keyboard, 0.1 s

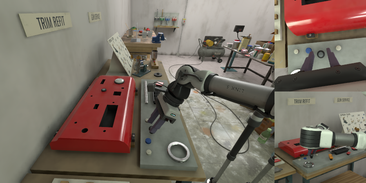R 67 374 383, -45 89 -4, -9 0 100, 40. Base. Camera 1275, 1 51 86, 100 -3 0

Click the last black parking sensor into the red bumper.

> f2 w1
